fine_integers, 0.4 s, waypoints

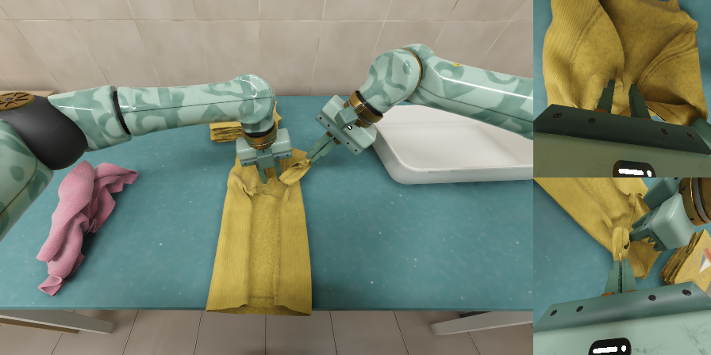R 574 -107 95, 4 50 -86, 49 74 46, 3. L 570 -13 27, 1 -18 -98, 9 -98 18, 26. Base. Head 0 49. Camera 226 0 416, 66 0 -75, 0 -100 0
57440,-10659,9485,-7625,-28465,-7851,270,56961,-1251,2748,29552,1382,1,2575,0,0,0,-8,8508

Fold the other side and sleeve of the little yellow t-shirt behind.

57441,-10655,9484,-7646,-28511,-7731,529,56955,-1273,2329,29543,1357,30,2783,19,2,1,-19,8513
